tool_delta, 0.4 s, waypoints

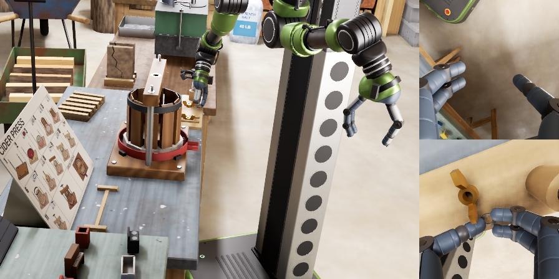R 32 890 2080, 0 100 0, 24 0 97, 6, tips 0 -13 130, 12 10 131, -12 10 131. L 414 545 1187, 0 100 0, 84 0 -54, 63, tips 0 41 145, 12 -39 146, -12 -39 146. Base. Camera 905, 4 44 90, 100 -8 0

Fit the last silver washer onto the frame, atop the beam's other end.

R500500494500500500494t500503498i500498497m500499498 L501499499500500500501t500500500i500500500m500500500 B500500500
